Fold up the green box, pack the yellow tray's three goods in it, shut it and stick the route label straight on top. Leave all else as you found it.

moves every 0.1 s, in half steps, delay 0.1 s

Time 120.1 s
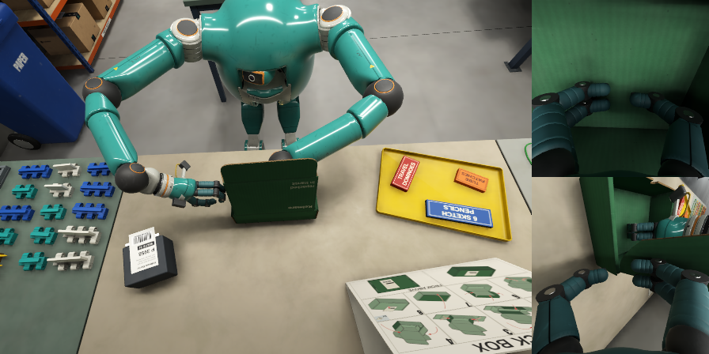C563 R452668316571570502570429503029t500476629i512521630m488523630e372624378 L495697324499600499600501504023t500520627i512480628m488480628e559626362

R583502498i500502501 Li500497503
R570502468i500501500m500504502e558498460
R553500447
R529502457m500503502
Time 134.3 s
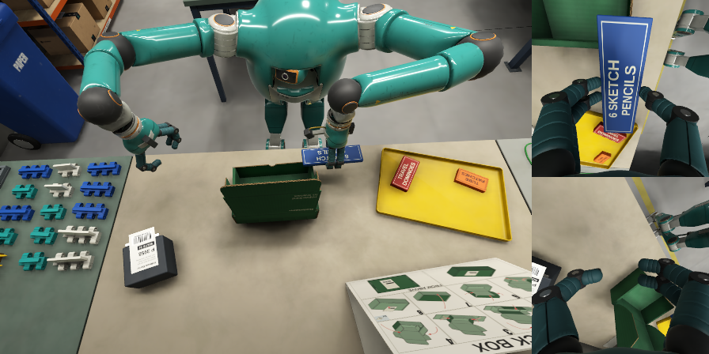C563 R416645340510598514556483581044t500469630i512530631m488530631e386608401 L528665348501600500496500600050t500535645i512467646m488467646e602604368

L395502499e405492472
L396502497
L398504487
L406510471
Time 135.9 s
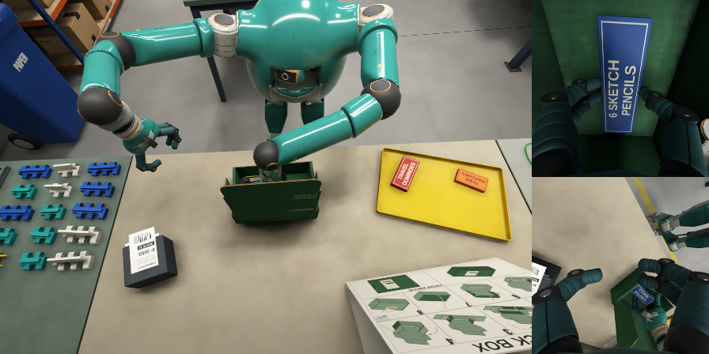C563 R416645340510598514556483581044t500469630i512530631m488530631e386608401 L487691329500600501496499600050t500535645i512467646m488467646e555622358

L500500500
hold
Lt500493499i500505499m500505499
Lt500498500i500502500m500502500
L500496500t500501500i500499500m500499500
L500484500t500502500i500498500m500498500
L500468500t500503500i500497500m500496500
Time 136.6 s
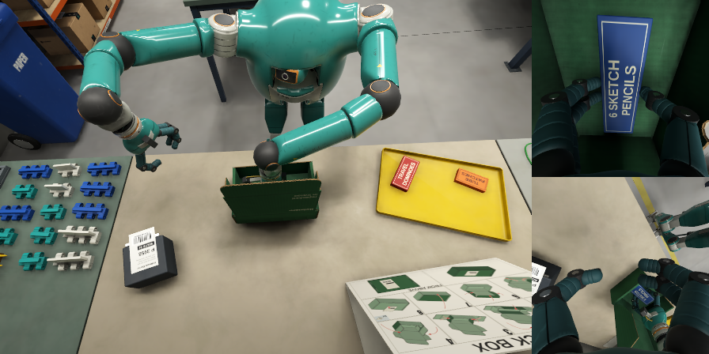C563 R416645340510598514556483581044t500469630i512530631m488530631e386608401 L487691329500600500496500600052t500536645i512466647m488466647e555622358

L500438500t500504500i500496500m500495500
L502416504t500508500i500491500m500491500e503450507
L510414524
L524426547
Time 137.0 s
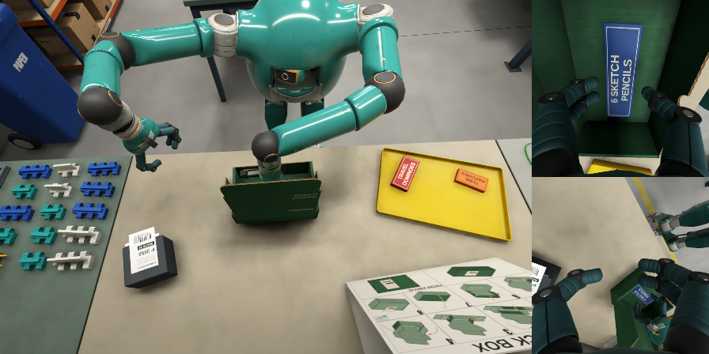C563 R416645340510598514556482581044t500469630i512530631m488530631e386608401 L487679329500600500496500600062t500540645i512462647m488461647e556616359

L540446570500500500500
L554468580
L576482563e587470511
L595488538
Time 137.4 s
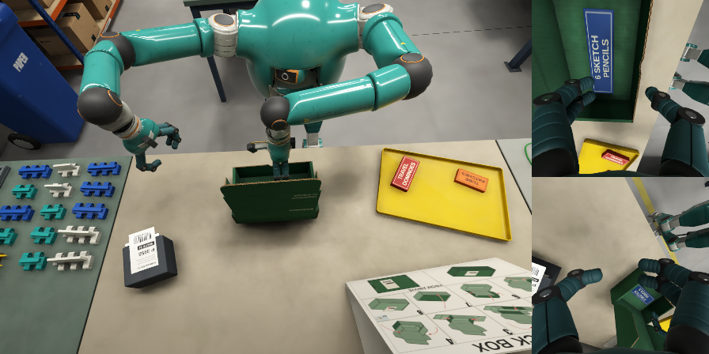C563 R416645340511598514556482581044t500469630i512530631m488530631e386608401 L495667343500600499496501600071t500545645i512456646m488456647e568607360

L607494517
L610496505
L611498500
L609496499501496498500
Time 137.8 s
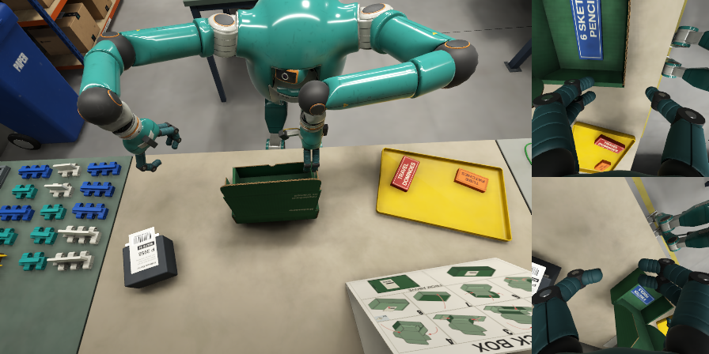C563 R416645340511598514556482581044t500469630i512530631m488530631e386608401 L518665348500600499496501600071t500545645i512456646m488456647e591604364

L609498499501488498500e596498548
L609500496500478500500e588500552
L600502495500470500500e575504550
L588504494501464498500e562504547
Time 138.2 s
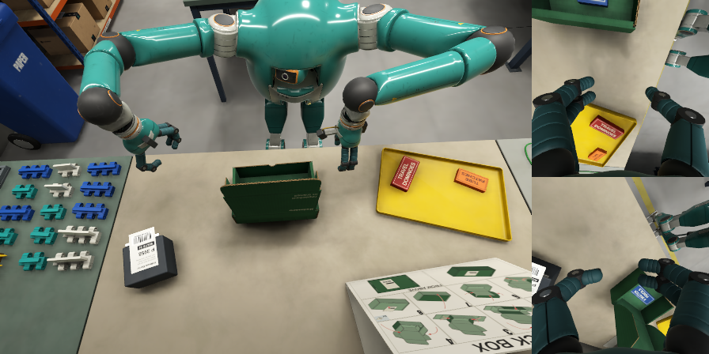C563 R416645340511598514556482581044t500469630i512530631m488530631e386608401 L541664347500600499487501599071t500545645i512456646m488456647e612605374

L579506493501462498500e552502545
L575504493501462498500
L572504493500462500500
L572504493500462500500
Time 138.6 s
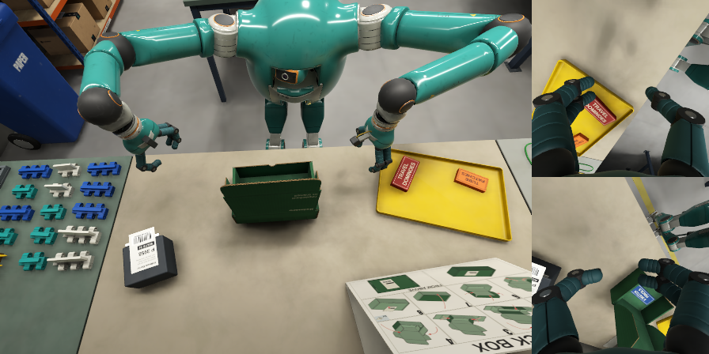C563 R416645340511598514556482581044t500469630i512530631m488530631e386608401 L560665346500600500460500592071t500545645i512456646m488456647e624605384

L572504493500462500500
L572504493500462500500
L572506493501462498500
L572506493501462498500
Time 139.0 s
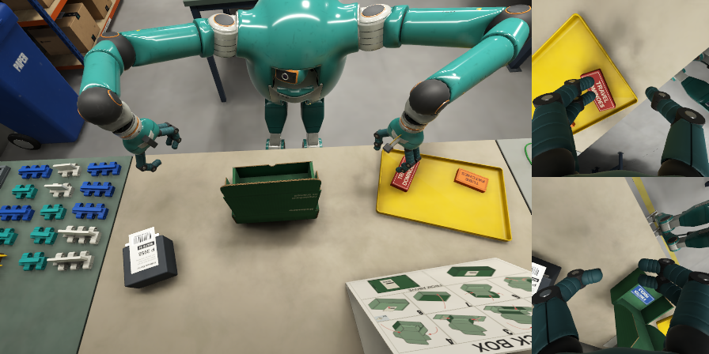C563 R416645340511598514556483581044t500469630i512530631m488530631e386608401 L575666345499600500436500577071t500545645i512456646m488456647e632607394

L572504493498462499500
L567504494498464499500
L541502496500478500500
hold
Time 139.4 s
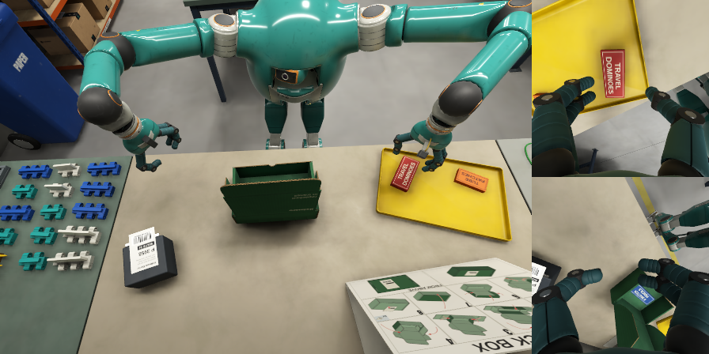C563 R416645340511598514556483581044t500469630i512530631m488530631e386608401 L591667343500600500417500555071t500545645i512456646m488456647e638608402

L500500500
hold
L500506500
L503546502
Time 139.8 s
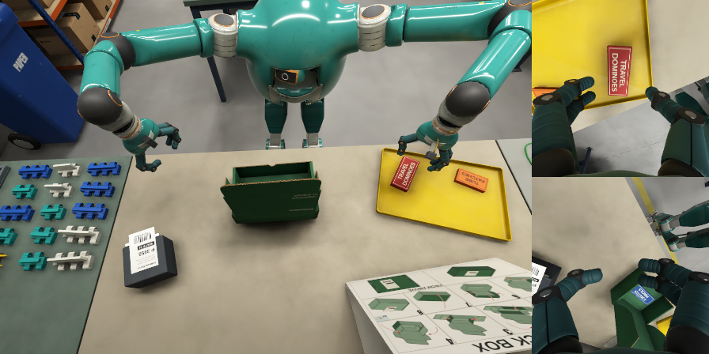C563 R416645340511598514557482581044t500469630i512530631m488530631e386608401 L593668343500600500415500553071t500545645i512456646m488456647e638608403

L505588503e502512497
L505602503
L503590502
L501564503
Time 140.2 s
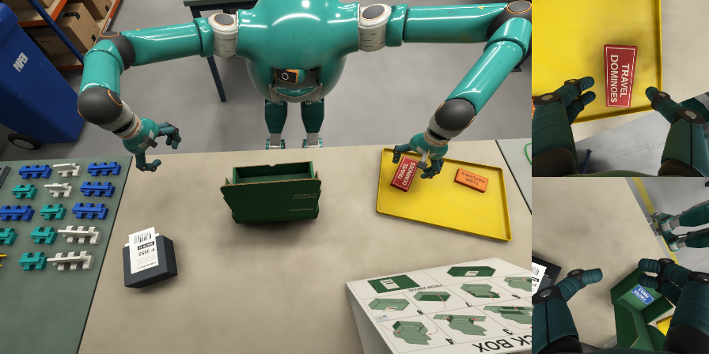C563 R416645340510598514556483581044t500469630i512530631m488530631e386607401 L594683343500600500415500553071t500545645i512456646m488456647e638611402

L499534502
hold
L500502500
hold
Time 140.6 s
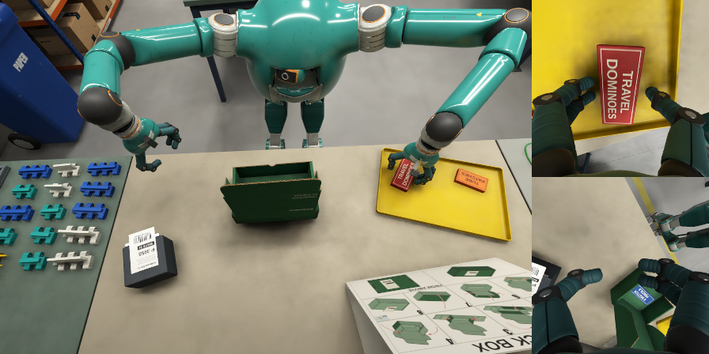C563 R416645340510598514556483581044t500469630i512530631m488530631e386607401 L594692344500600500415500553071t500545645i512456646m488456646e638613400

hold
L500500500t500495500i500505500m500505500
L500498500
Lt500495500i500505500m500505500
Lt500495500i500505500m500505500
Lt500495500i500505500m500505500
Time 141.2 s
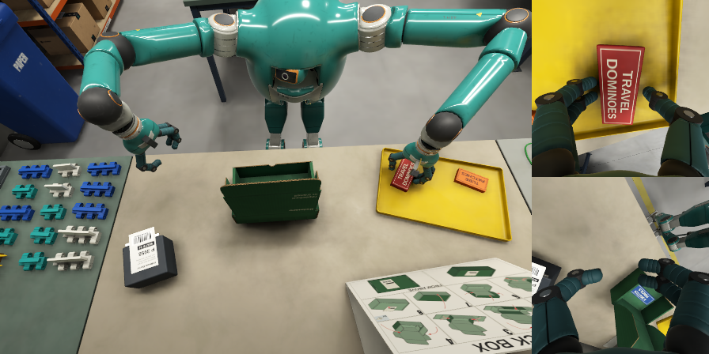C563 R416645340510598514556482581044t500469630i512530631m488530631e386607401 L594691344500600500415500553063t500540645i512460646m488460646e638613400

Lt500495500i500505500m500505500
Lt500495500i500505500m500505500
Lt500495500i500505500m500505500
Lt500495500i500505500m500505500
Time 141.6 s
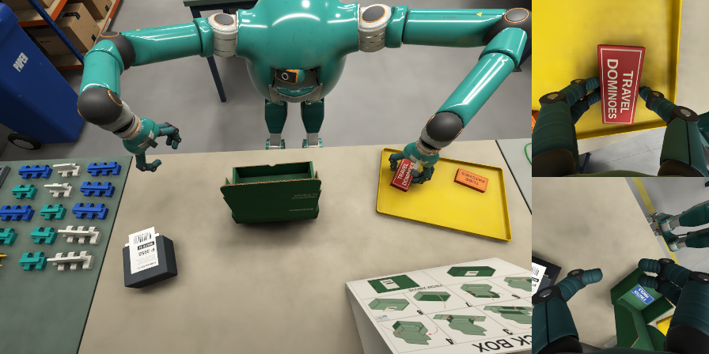C563 R416645340510598514556483581044t500469630i512530631m488530631e386607401 L594691344500600500415500553052t500535645i512465646m488465647e638613400

Lt500499500i500501500m500501500
L500492500t500496499i500502500m500502500
L500454500t500492498i500505499m500505499
L500412500t500490498i500506499m500507499
L496390499i500507499
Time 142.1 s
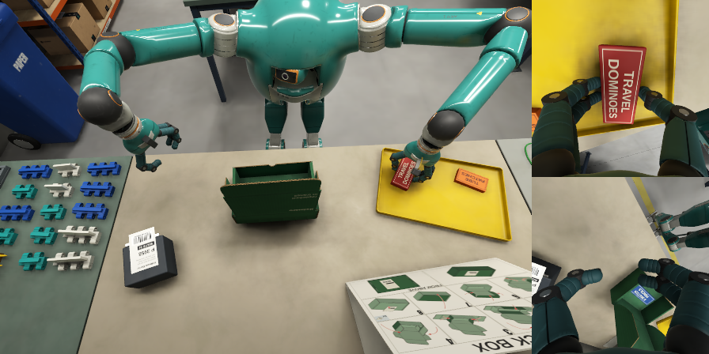C563 R416645340510598514556482581044t500469630i512530631m488530631e386607401 L594688344500600500415500553049t500533645i512467647m488467647e639612401

L490396500500506500500i500508499m500508499
L467422502501518498500e488478489
L446450505501530498500e481480475
L435476504500536500500
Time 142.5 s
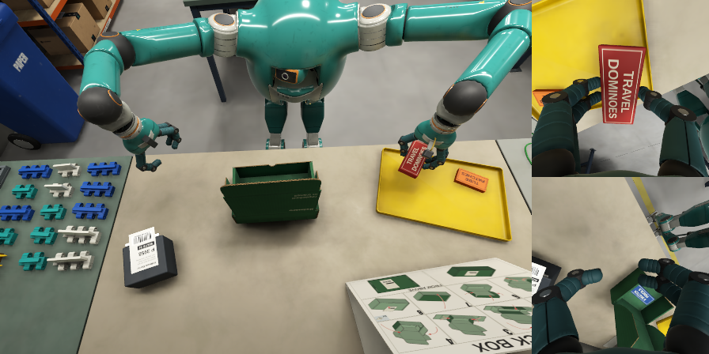C563 R416645340510598514556483581044t500469630i512530631m488530631e386608401 L590667344500600500418500558047t500532645i512468647m488468647e638607402

L432492505500538500500
L433502506502538501500
L433502506502538501500
L433502506500538500500
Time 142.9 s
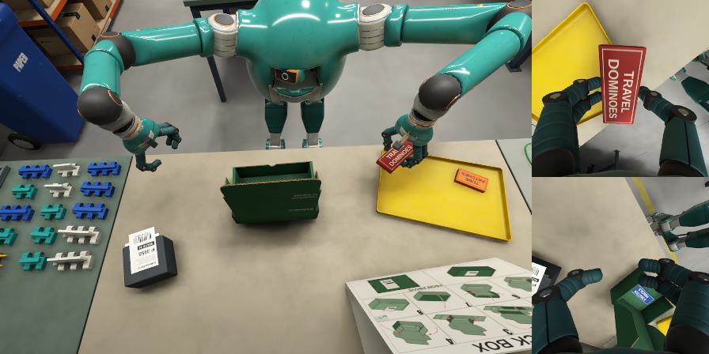C563 R416645340510598514556483581044t500469630i512530631m488530631e386608401 L576664345500600500438500578047t500532645i512468647m488468647e632606394

L432500505500538500500
L432500505500536500500
L432500507499536502500e463494463
L426500506499538502500e455490460
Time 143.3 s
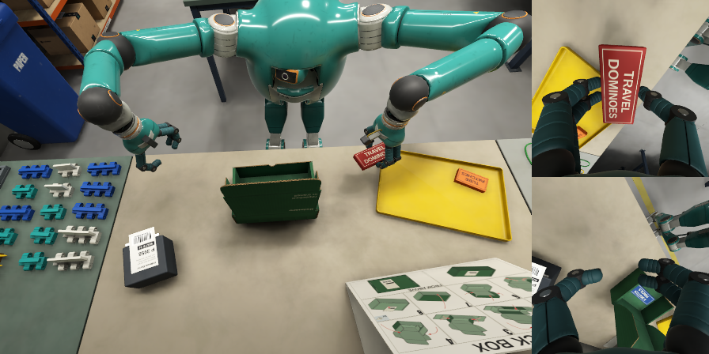C563 R416645340510598514556483581044t500469630i512530631m488530631e386608401 L561664346501600500462500593047t500532645i512468647m488468647e625606385

L419500506502538501500e445494453
L407502505502532501500e432498447
L397504503500526500500e417498444
L391502501500516500500e410498447
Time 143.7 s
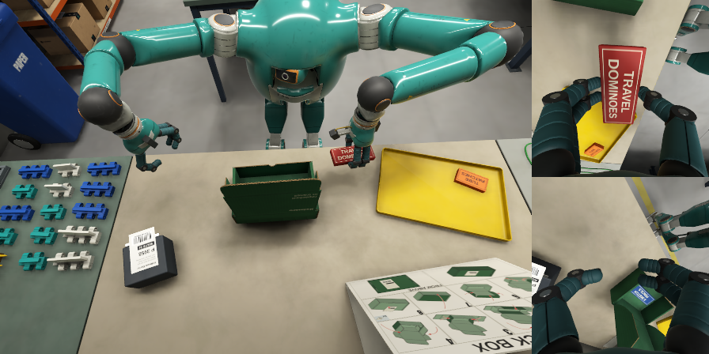C563 R416645340510598514556483581044t500469630i512530631m488530631e386608401 L544664348500600500488500599047t500532645i512468647m488468647e613604375

L392504499500506500500e408498455
L392502499
L392504499499500502500
L391502497
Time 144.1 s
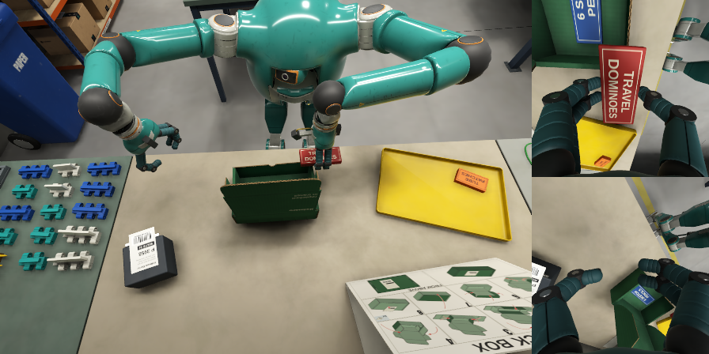C563 R416646340510598514556482581044t500469630i512530631m488530631e386608400 L520665348501600501496499600047t500532645i512468647m488468647e592604364

L396504490
L409508467e404506488
L427514444
L444520426
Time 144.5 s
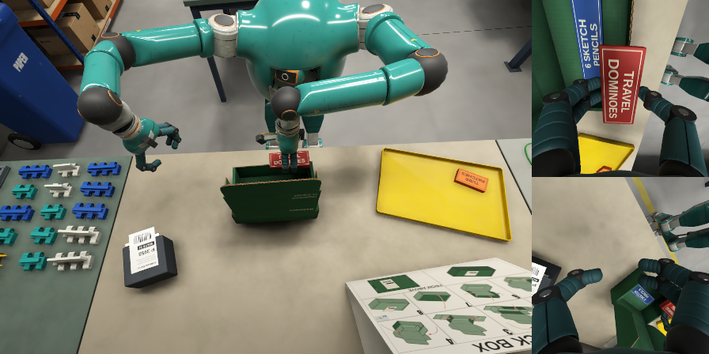C563 R416645340510598514557483581044t500469630i512530631m488530631e386608401 L498666345500600501496499600047t500532645i512468647m488468647e571606360

L459530424
L475544444
L490562469
L499574487
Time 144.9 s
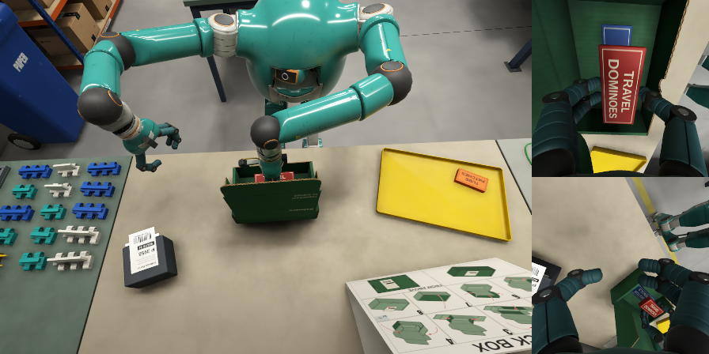C563 R416645340510598514556482581044t500469630i512530631m488530631e386607401 L488673331500600501496499600047t500532645i512468647m488468647e557612359

L501570496e499534494
L500552500e499520497
L500530500
L502512501
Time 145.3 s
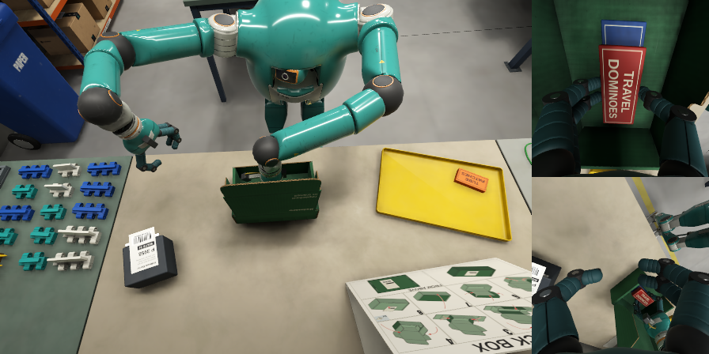C563 R416645340510598514556483581044t500469630i512530631m488530631e386608401 L487687329500600500496500600047t500532645i512468647m488468647e556620358

hold
hold
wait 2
L500500500t500493499i500505499m500505499
L500496500t500498500i500502500m500502500
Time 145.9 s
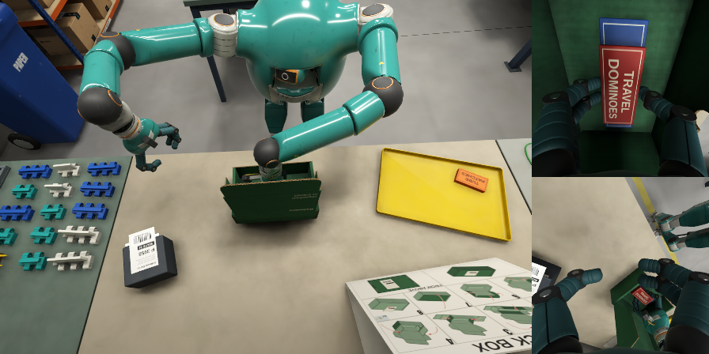C563 R416645340510598514556483581044t500469630i512530631m488530631e386607401 L487689329500600500496500600047t500532645i512468647m488468647e556620358

L500486500t500501500i500499500m500499500
L500470500t500502500i500498500m500498500
L499440502t500503500i500496500m500496500
L503414507t500504500i500496500m500496500
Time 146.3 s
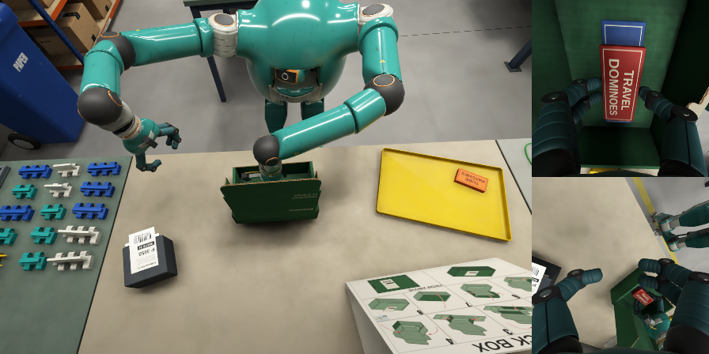C563 R416645340510598514556482581044t500469630i512530631m488530631e386608401 L487684329500600500496500600051t500534646i512466647m488466647e556619358

L518420534t500509500i500491500m500491500
Re500500500 L534440564t500508500i500493500e552450506
L549458577e568456507
L562472576e577468508
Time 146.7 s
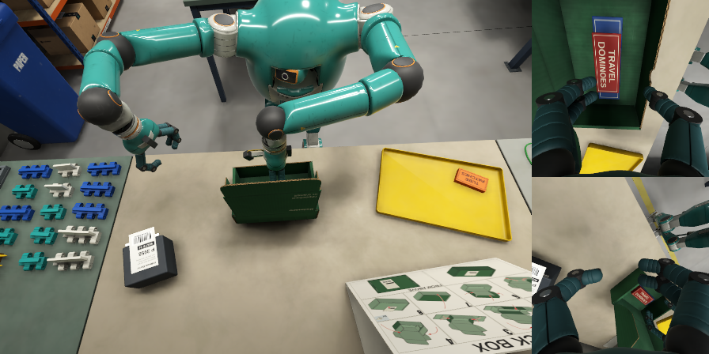C563 R416645340511598514556482581044t500469630i512530631m488530631e386607401 L492668338500600500496500600067t500542646i512458647m488458647e563609359

L582486553e591480511
L601490525
L610498509
L610498502
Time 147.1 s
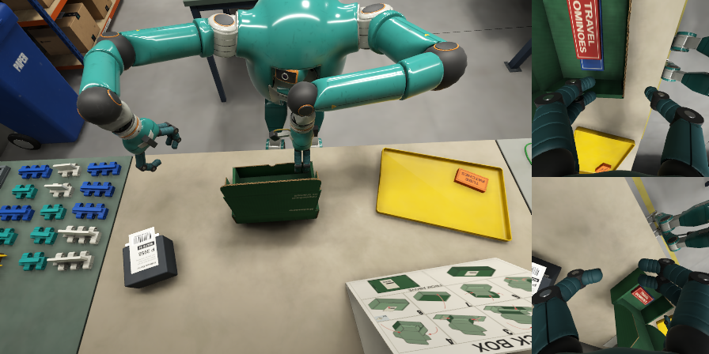C563 R416645340511598514556482581044t500469630i512530631m488530631e386608401 L511665348499600499496501600069t500544646i512458647m488457647e582604362

L608496501
L608496501501502498500e595500542
L609498496501506498500e588500548
L608500493501508498500e585504553
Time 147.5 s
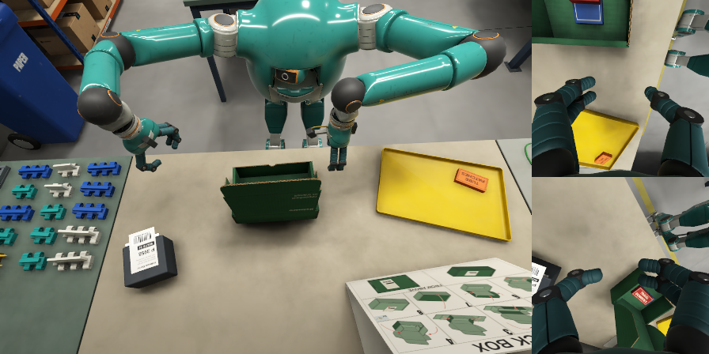C563 R416645340511598514556482581044t500469630i512530631m488530631e386608401 L535664348500600499497501600069t500544646i512458647m488457647e604605369

L610502490501512498500e580508557
L609502489501516498500e572506558
L608504486501518498500
L608504486500518500500
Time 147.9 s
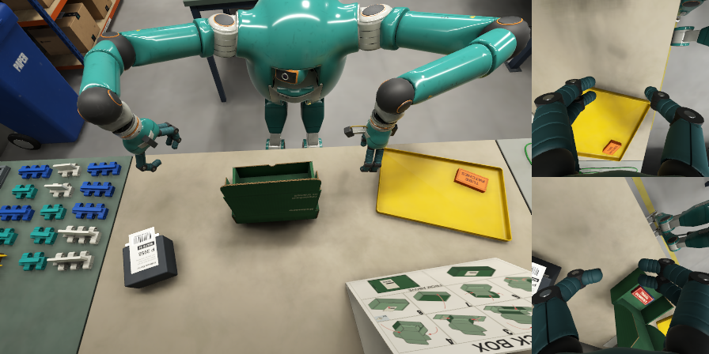C563 R416645340511598514556483581044t500469630i512530631m488530631e386608401 L559665346500600500507500600069t500544646i512458647m488457647e622606382

L608504486500518500500
L607502485500518500500
L608502486501518498500
L608504486501518498500
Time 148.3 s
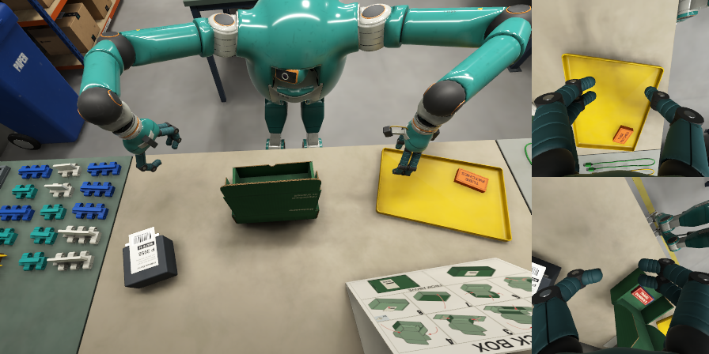C563 R416645340511598514556482581044t500469630i512530631m488530631e386607401 L583666342499600500520500598069t500544646i512458647m488457647e634608395

L608504486500518500500
L608504486498518499500
L608504486499518497500
L607502485501518498500
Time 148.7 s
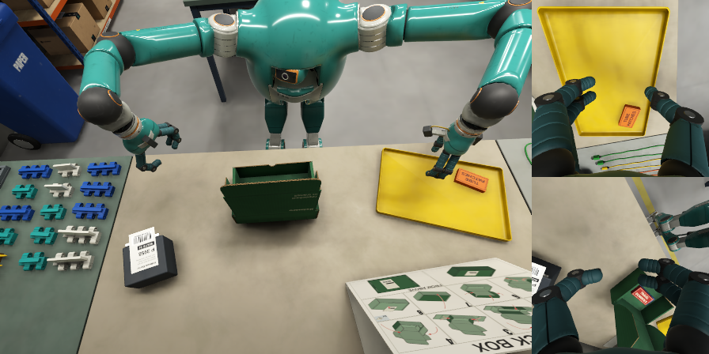C563 R416645340511598514556483581044t500469630i512530631m488530631e386607401 L606666339500600500533500594069t500544646i512458647m488457647e640609405

L605502487500518500500
L607504488500518500500
L610504487498518499500
L600504488499516497500
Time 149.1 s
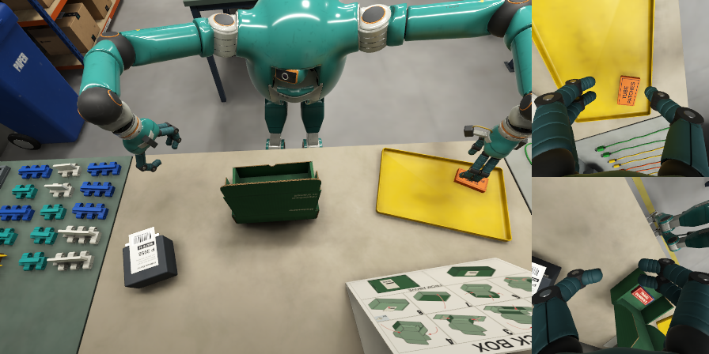C563 R416645340511598514556483581044t500469630i512530631m488530631e386607401 L630667336499600500545500589069t500544646i512458647m488457647e642610410

L562502491499510497500
hold
hold
L497500501500500500500
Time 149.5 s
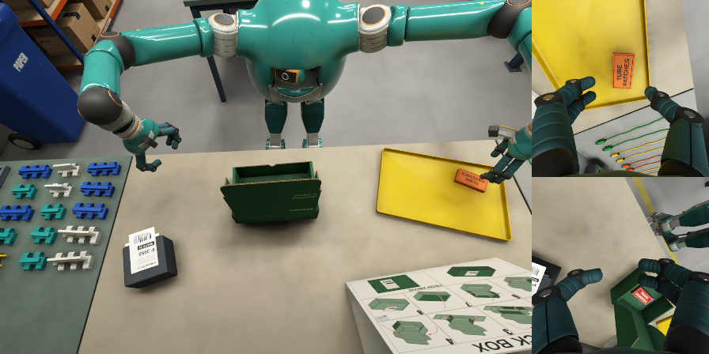C563 R416645340510598514556483581044t500469630i512530631m488530631e386607401 L641667335500600500551500586069t500544646i512458647m488457647e642611410

L500500500
hold
L500508500
L502546504e501500503
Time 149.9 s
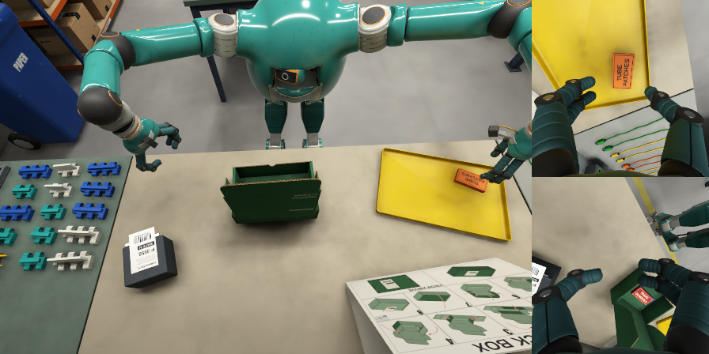C563 R416645340510598514556483581044t500469630i512530631m488530631e386607401 L641668335500600500551500586069t500544646i512458647m488457647e642611410

L506586506
L504600505
L502594504
L502562501
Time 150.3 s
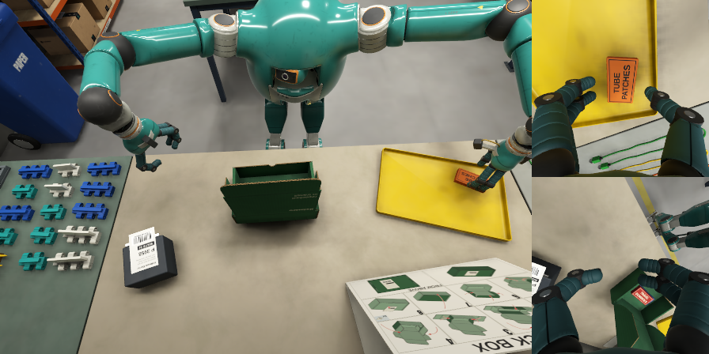C563 R416645340510598514556483581044t500469630i512530631m488530631e386608401 L642685336500600500551500586069t500544646i512458647m488457647e642613410

L502532501
L502512501
hold
hold
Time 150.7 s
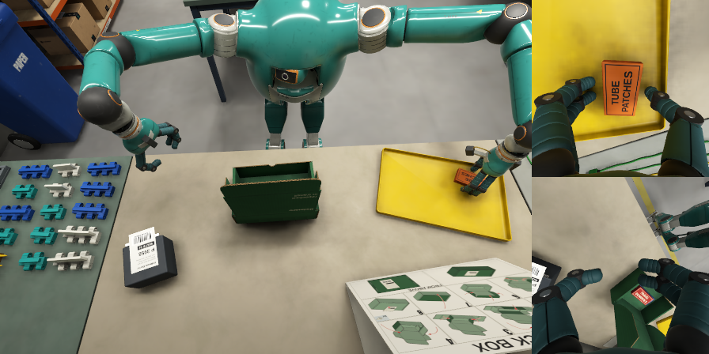C563 R416645340511598514556483581044t500469630i512530631m488530631e386608401 L642691336500600500551500586069t500544646i512457647m488457647e643615409

L500500500t500496500i500504500m500504500
Lt500495500i500505500m500505500
L500498500
Lt500495500i500505500m500505500
Lt500495500i500505500m500505500
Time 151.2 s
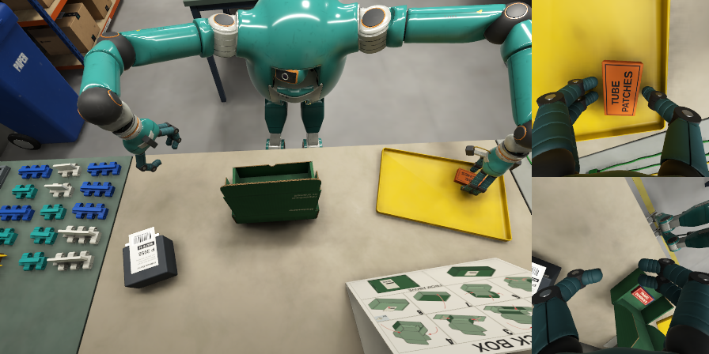C563 R416645340510598514556482581044t500469630i512530631m488530631e386608401 L642691336500600500551500586061t500539646i512461647m488461647e643615409

Lt500495500i500505500m500505500
Lt500495500i500505500m500505500
Lt500495500i500505500m500505500
Lt500495500i500505500m500505500
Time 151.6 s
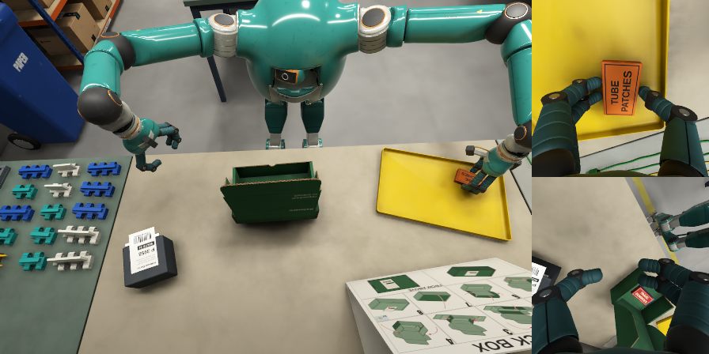C563 R416645340510598514556483581044t500469630i512530631m488530631e386608401 L642691336500600500551500586050t500533646i512467647m488466647e643615409

Lt500499500i500501500m500505500
L500494500t500497499i500502499m500502499
L500456500t500493498i500504499m500504499
L500414500t500489497i500507498m500506498
L497392501500498500500i500507499
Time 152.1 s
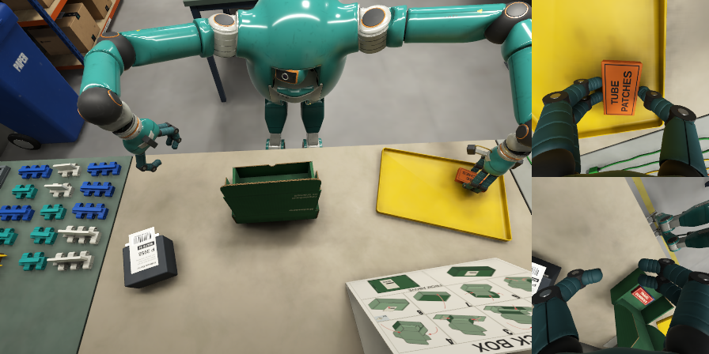C563 R416645340510598514556482581044t500469630i512530631m488530631e386608401 L642688336500600500551500586047t500532646i512468647m488468647e643614409

L490398500m500507499
L459422504500494500500i500507499
L427448508500488500500
L406474511500484500500
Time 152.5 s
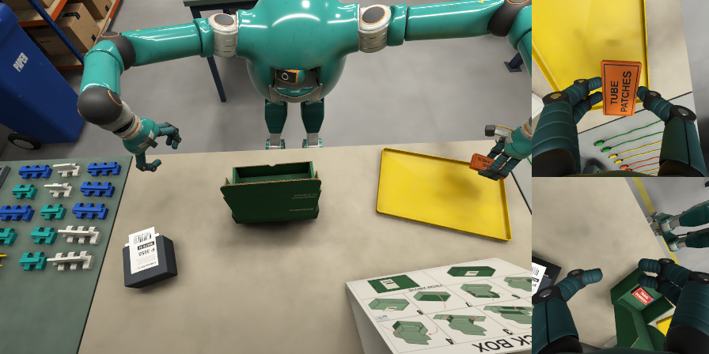C563 R416645340510598514556483581044t500469630i512530631m488530631e386608401 L638667336500600500549500587045t500531645i512469646m488469646e642610411

L397492513500482500500
L393500512502482501500e491492482
L393502512502482501500e488490475
L393502512500482500500
